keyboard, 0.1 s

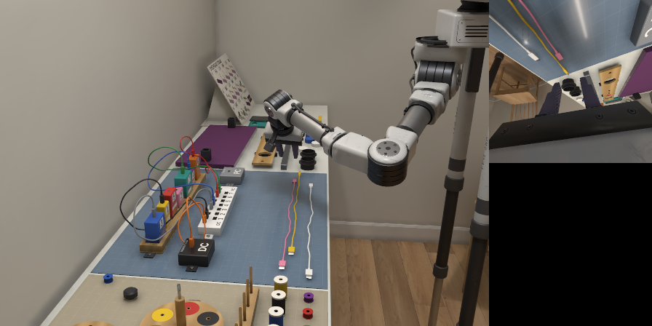R 128 516 1486, 18 83 54, -94 -1 34, 36. Base. Camera 1381, -1 34 94, 100 2 0

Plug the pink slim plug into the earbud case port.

> d4 f10 i2 q3 l3
